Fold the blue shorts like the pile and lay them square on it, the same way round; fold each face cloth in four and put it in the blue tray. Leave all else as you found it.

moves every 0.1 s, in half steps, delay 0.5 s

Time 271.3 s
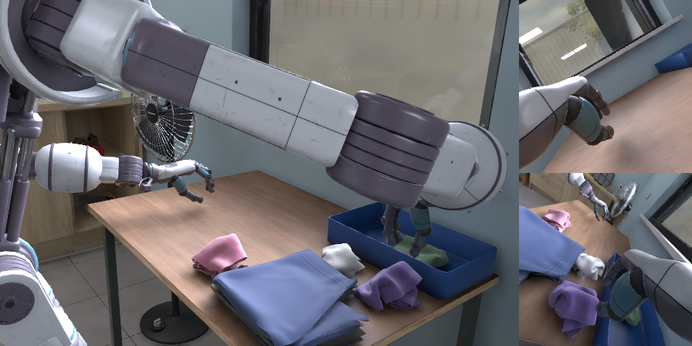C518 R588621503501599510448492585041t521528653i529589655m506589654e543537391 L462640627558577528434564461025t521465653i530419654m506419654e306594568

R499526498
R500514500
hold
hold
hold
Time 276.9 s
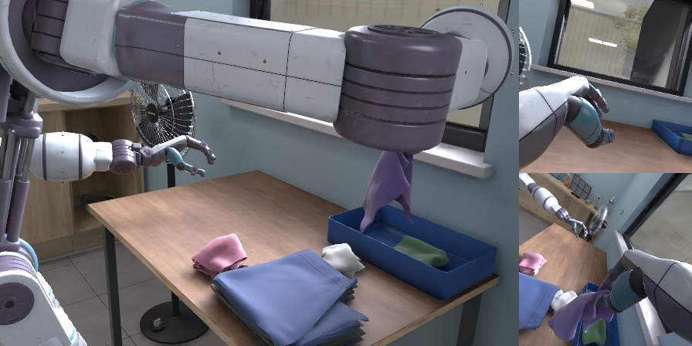C518 R579557509498598520461481590004t520542655i531565655m505567656e540517378 L464614620587547485459552425039t521472653i530412654m506412654e302591568

R458458556508510502500e510490517 L508482486480502486500
R457462559508508502500e512488521 L506484487480500486500
R455466562508510502500e514490524 L506486487480500486500
R455474562509510504500e515496526 L508486486480502486500
R453476563509510504500 L512484484480502486500
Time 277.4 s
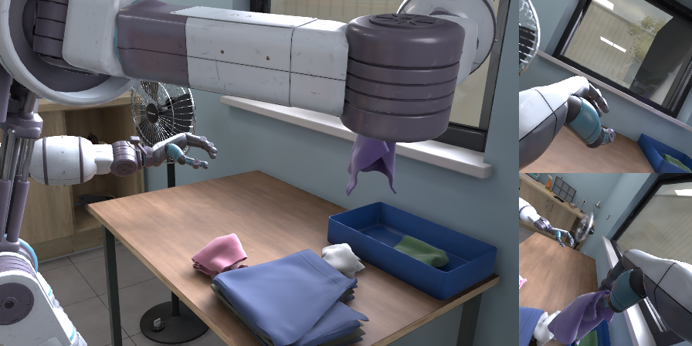C518 R570542521497596527471473592004t520542655i531565655m505567656e541514380 L466607616593529477466541415039t521472653i530412654m506412654e303594563

R453480563508510502500 L512486484480500486500
R450484565508508502500 L512488484480500486500
R450486565508508502500 L512488484480500486500
R451488564508508502500e517490543 L512488484483500487500
R452490566508508502500e518488545 L512488484484502488500
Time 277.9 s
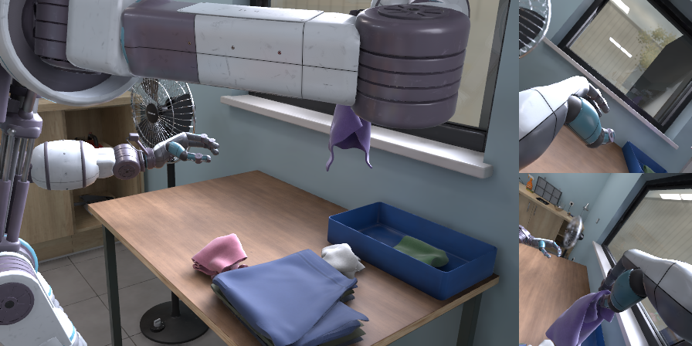C518 R558532537497594534480466592004t519542654i531565655m505567656e545512386 L469602613595513472469530410039t521472653i530412654m506412654e306598559

R452490566508508502500e518492552 L511490482484502488500
R451492567505508502500e519496558 L512492481482500489500
R450492565505508502500e517496559 L513490483481500488500
R451496564505508502500e517500559 L513494483484500488500
R454496561507506501500e515504558 L512494484487500489500
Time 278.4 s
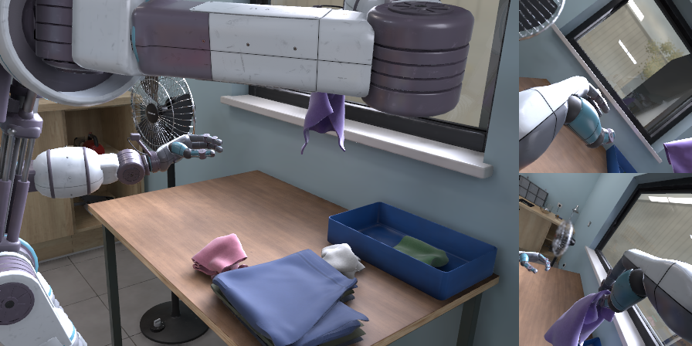C518 R546528554498592540488460591004t519542654i531565655m505568656e550511397 L472598608596495471472517406039t521472653i530412654m506412654e310603553

R460498555507506501500e513508555 L510494485488502491500
R467498544505506502500e510508545 L507494489489502493500
R477500532 L505498493492500493500
R487498517 L504498495
hold
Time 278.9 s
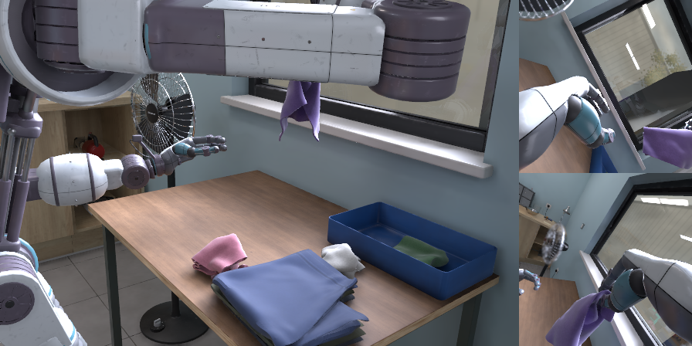C518 R533526572499590544495456590004t519542654i531565655m505568656e555509412 L475595604594481472473506404039t521472653i530412654m506412654e315608546

hold
R500500500503500501500
hold
hold
hold
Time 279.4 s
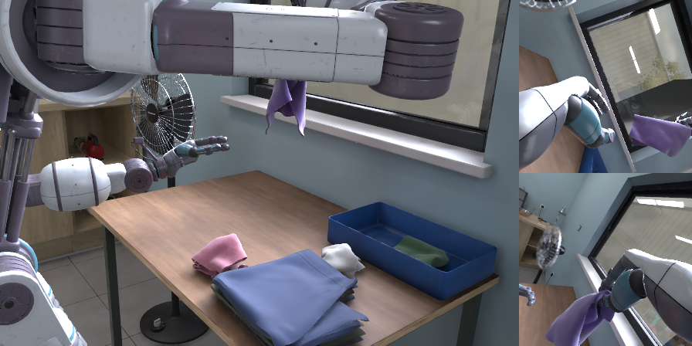C518 R526526581499589546498454589004t519542654i531565655m505568656e557511423 L477594601593474473473500404039t521472653i530412654m506412654e318610542

hold
hold
hold
hold
hold
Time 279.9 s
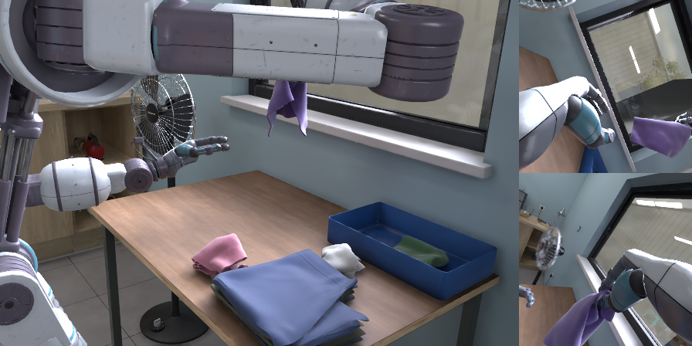C518 R526526581499588547498453588004t519542654i531565655m505568656e557511423 L477594601593474473473501404039t521472653i530412654m506412654e318610542

hold
hold
hold
hold
hold
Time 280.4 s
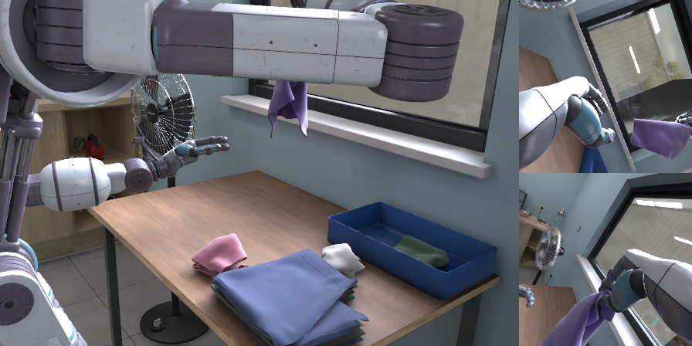C518 R526526581499588547498453588004t519542654i531565655m505568656e557511423 L477594601593474473473501404039t521472653i530412654m506412654e318610542

hold
hold
hold
hold
hold
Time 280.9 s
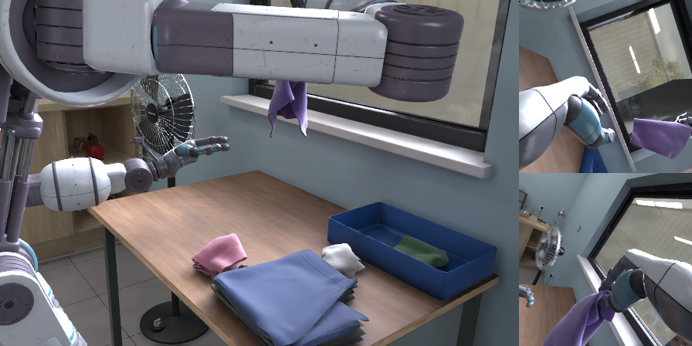C518 R526526581499588547498453588004t519542654i531565655m505568656e557511423 L477594601593474473473501404039t521472653i530412654m506412654e318610542

hold
hold
hold
hold
hold
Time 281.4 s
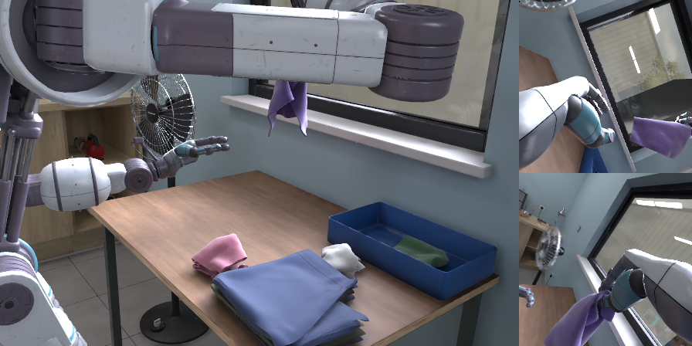C518 R526526581499588547498453588004t519542654i531565655m505568656e557511423 L477594601593474473473501404039t521472653i530412654m506412654e318610542

hold
hold
hold
hold
hold
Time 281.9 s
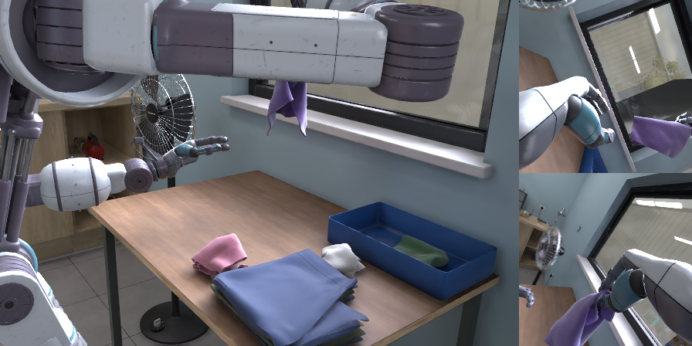C518 R526526581499588547498453588004t519542654i531565655m505568656e557511423 L477594601593474473473501404039t521472653i530412654m506412654e318610542

hold
hold
hold
hold
hold
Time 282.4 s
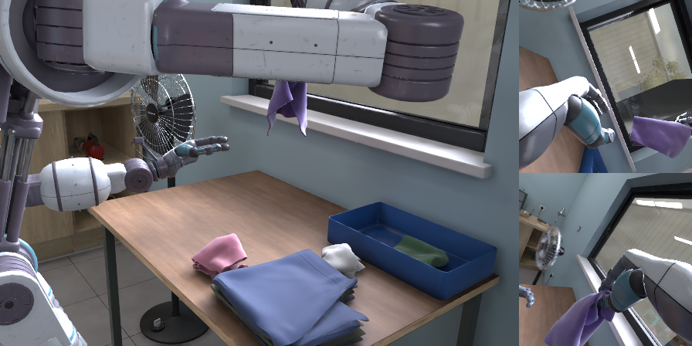C518 R526526581499588547498453588004t519542654i531565655m505568656e557511423 L477594601593474473473501404039t521472653i530412654m506412654e318610542

hold
hold
hold
hold
hold
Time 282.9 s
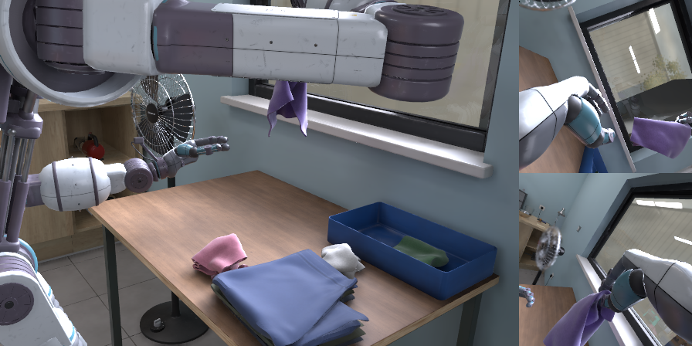C518 R526526581499588547498453588004t519542654i531565655m505568656e557511423 L477594601593474473473501404039t521472653i530412654m506412654e318610542

hold
hold
hold
hold
hold
